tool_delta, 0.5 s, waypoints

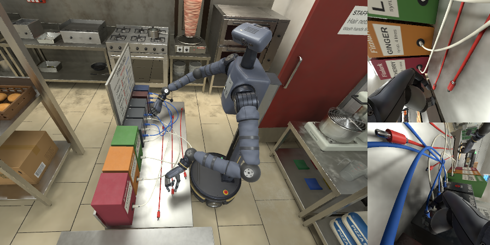R -211 952 1063, -74 67 -6, 21 14 -97, 4, tips 22 39 121, 14 71 127, 7 45 63, -10 43 56, -22 42 51. L -8 930 419, 4 68 -73, 100 0 4, 9, tips 15 -30 125, 15 -64 125, 6 -43 74, -10 -40 66, -21 -39 60. Base. Camera 1002, 4 70 72, 100 -6 0

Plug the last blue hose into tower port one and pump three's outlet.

R509510490509507515496t501505498i500499499m500500500r500500500l501499500 L500500500500500500499t500500500i499500500m500500500r500500500l500500500 B500500500
